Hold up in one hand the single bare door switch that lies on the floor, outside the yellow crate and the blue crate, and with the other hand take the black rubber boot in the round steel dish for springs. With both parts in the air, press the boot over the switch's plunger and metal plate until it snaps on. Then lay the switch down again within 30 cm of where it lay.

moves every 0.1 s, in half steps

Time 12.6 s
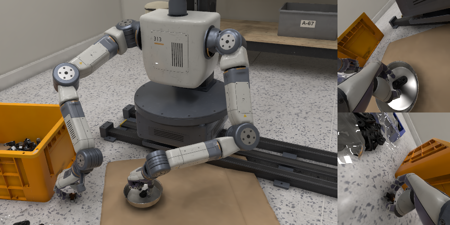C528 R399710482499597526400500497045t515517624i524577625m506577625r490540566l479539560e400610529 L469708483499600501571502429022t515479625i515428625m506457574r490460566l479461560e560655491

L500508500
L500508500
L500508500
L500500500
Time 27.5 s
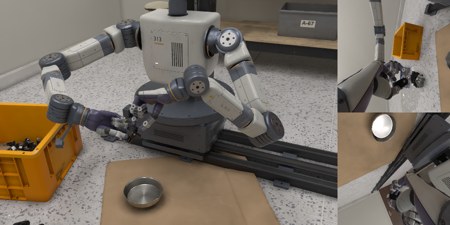C528 R464628454584504445542559569012t513531624i523554625m506562625r490543556l478542551e387603540 L472620458448574457576517437005t515468625i516440626m506457574r490460566l478461560e574639476

L498504496t500491497i501510497m500500499r500500499l501500499
L496506495t500498499i500502499m500500501r499500500l501500500
L497504498i500499500
Li500498500m500500501r500500501
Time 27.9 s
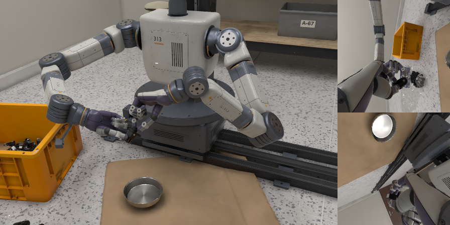C528 R464628454584504445542559569012t514531624i524554625m506562625r490543556l478542551e387603540 L472621458448574457576517437001t515465624i516443625m507457575r490460566l479461559e574639476

Rt502518494i498492497m500490496 Lt501494499i501505499m500500498r500500499l500500499
Rt501515495i499493497m500491496 Lt500494499m500500497r500500498l500500498
Lm500500497r500500497
Rt501516495 Li501505498m500500497r500499498l500500498
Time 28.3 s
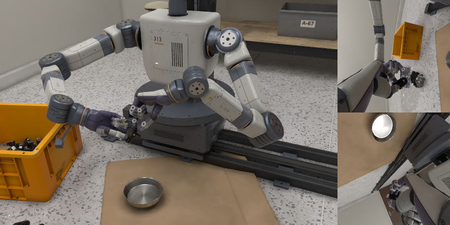C528 R464628454584504445542559569012t514530624i524554625m506562624r490543556l478542551e387603540 L472621458448574457576517437000t516464624i516444625m507457572r490460564l479461558e574639476

Rt502519493i498492497m499490495 Lt500494498i501506498r500499498
Rt502517495i498494498m499491496 Lm500500498r500499498l500499498
L498502499m500500498
Rt501518494i498492497m500490496 L495506497m500500498r500499498l500499498
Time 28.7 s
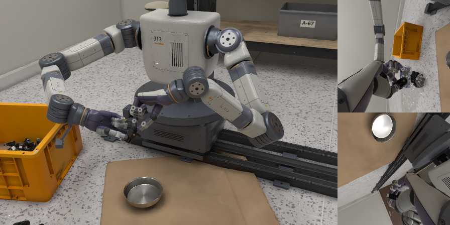C528 R464628454584504445542559569012t515531624i524554625m506562624r490543556l478542551e387603540 L472621458448574457576517437000t516463624i517444625m507456569r490459561l478460556e574639476

Rt501521493i497490496m500489495 L493510493m500500497r500499498
Rt501523492i497489496m500488495 L493512493r500499498l501500498
L494512494m500499498r500500498
L493514493m500499498l500499498
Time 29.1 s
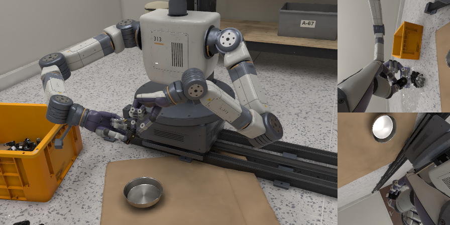C528 R463629454583505445542559569012t516531624i523554626m507561624r490543556l478542551e387603540 L471622457447573457575517436000t516464624i517444625m507456566r490458559l479460554e574640476

Ri498489495 L493514493r500500498
L493514493
L493514493
Rt498523492i497490496 L494516491
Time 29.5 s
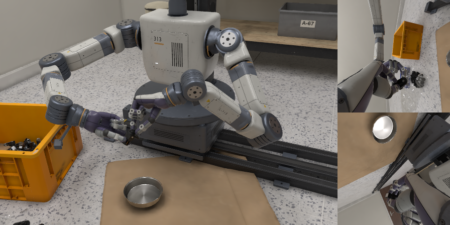C528 R463629453583505445542559568012t517531624i525554625m507561624r490543556l478542551e387603540 L470623457447573457575517436000t516464624i517444625m507455565r490458558l478459552e573640477

L494516491499500497500i500505499
L494516491r500500501
L492516490m500501501l501501501
Rt500524491i497488495m498490496
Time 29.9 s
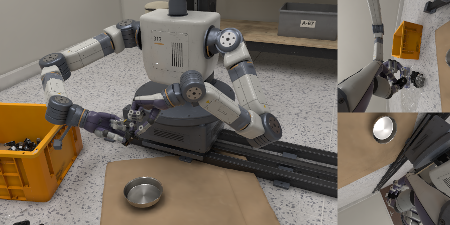C528 R462630453583505444542559568012t518531624i524554625m507561624r490543556l478542551e387603540 L470624456447573457575517436000t516464624i516444625m507456566r490458558l478459553e573640477

L494516491l501500500
L492516490t500495499i501504499m500500499
Lt500496499i501503499
L494518491m500500501l500500501
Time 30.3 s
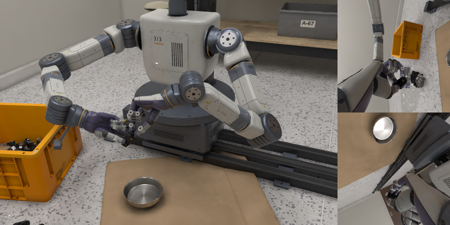C528 R462630453583505444542559568012t520531624i524555626m506561624r490543556l478542551e387603540 L469624456447573457575517436000t515465624i516444625m507456565r490458559l479459553e573640477

L494518491t500496499i500502499r500500501l500501501
Lt500495499i500503499
Lt500493498i500505498
hold
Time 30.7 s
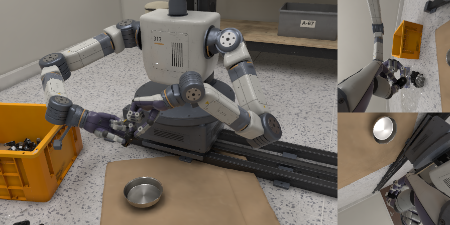C528 R462630453583505444542560568012t521531624i524555626m506561624r490543556l478542551e387603540 L469624456447573457575517436000t515465624i516444625m507456567r490458559l479460554e573640477

hold
Li501506499
Lm500500501r500500501l500500501
hold
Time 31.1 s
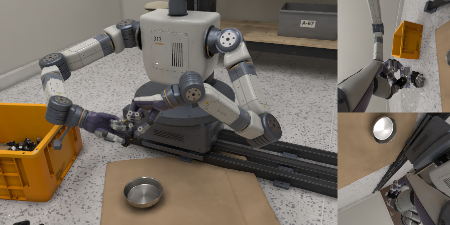C528 R462630453583505444542560568012t521531624i524555626m506561624r490543556l478542551e387603540 L469624456447573457575517436000t515465624i516444625m507456567r490458560l478460554e573640477

hold
hold
hold
hold
Lm500500499r500500499
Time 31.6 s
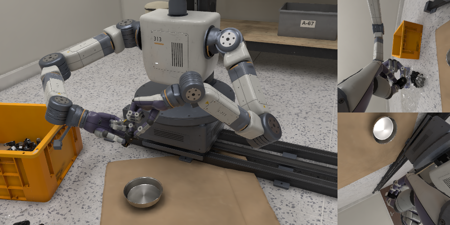C528 R462630453583505444542560568012t521531624i524555626m506561624r490543556l478542551e387603540 L469624456447573457575517436000t515465624i516444625m507456568r490458560l478460555e573640477

Ll501500499
Lm500500498
Lr499500499l500499498
Lr499500498
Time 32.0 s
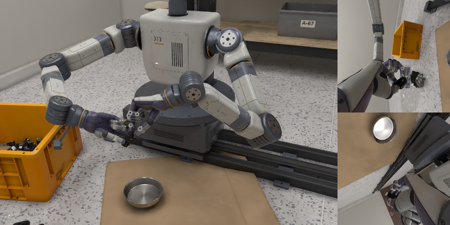C528 R462630453583505444542560568012t521531624i524555626m506561624r490543556l478542551e387603540 L469624456447573457575517436000t515465624i516444625m507456566r490458559l479460554e573640477

Lm500499499
Li501505498r500499499
Lt501494499
hold
